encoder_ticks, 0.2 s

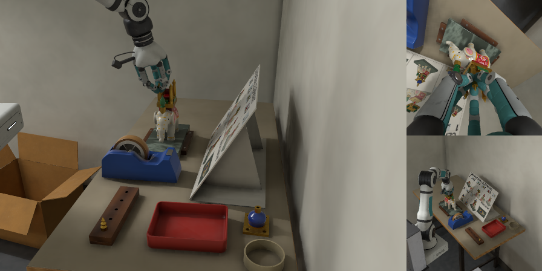R joints -33 18 103 2 42 -25, 550 321 201, 23 17 -96, 51 81 27, 8, tips 0 -11 147, 11 -4 147, 7 10 146, -7 10 147, -11 -3 147. Torso joints 610. Camera 623 -812 547, 6 91 -41, 100 -6 1
1676,2253,3225,2065,2521,1762,8,0,-11,147,11,-4,147,7,10,146,-7,10,147,-11,-3,147,610

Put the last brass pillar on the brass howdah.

1676,2253,3226,2065,2521,1762,9,0,-12,147,12,-4,147,7,11,146,-8,11,147,-12,-3,147,610
